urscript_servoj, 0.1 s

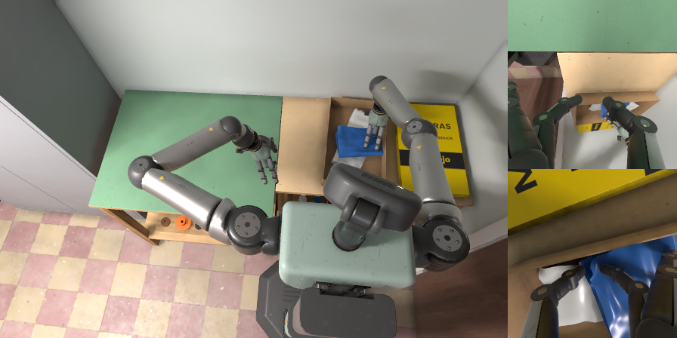R joints 85 5 -124 32 -71 21 -44, 683 -223 829, -2 -12 -99, -97 25 -1, 21, tips 0 -20 145, 23 99 132, 0 19 146, -23 98 134. L joints 90 70 -94 128 -61 3 -34, 451 204 972, 16 -42 -89, 98 0 18, 30, tips 0 25 145, 23 -102 129, 0 -23 147, -23 -102 129. Torso joints 754. Base. Camera -157 145 2150, 42 10 -90, 10 -99 -6
servoj([1.4862, 0.0930, -2.1611, 0.5578, -1.2373, 0.3591, -0.7680]) # right
rq_move(212) # right
set_thumb([0.000, -0.020, 0.145]) # right
set_index([0.023, 0.099, 0.132]) # right
set_middle([0.000, 0.019, 0.146]) # right
set_ring([-0.023, 0.098, 0.134]) # right
servoj([1.5738, 1.2266, -1.6380, 2.2388, -1.0581, 0.0459, -0.5952]) # left
rq_move(194) # left
set_thumb([0.000, 0.025, 0.145]) # left
set_index([0.023, -0.102, 0.129]) # left
set_middle([0.000, -0.023, 0.147]) # left
set_ring([-0.023, -0.102, 0.129]) # left
set_torso([0.754])
set_base([0.000, 0.000, 0.0000])

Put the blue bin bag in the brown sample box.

servoj([1.4884, 0.0964, -2.1579, 0.5617, -1.2331, 0.3522, -0.7661]) # right
rq_move(206) # right
set_thumb([0.000, -0.021, 0.145]) # right
set_index([0.023, 0.104, 0.129]) # right
set_middle([0.000, 0.021, 0.147]) # right
set_ring([-0.023, 0.102, 0.130]) # right
set_index([0.023, -0.103, 0.129]) # left
set_base([0.000, 0.000, -0.0001])
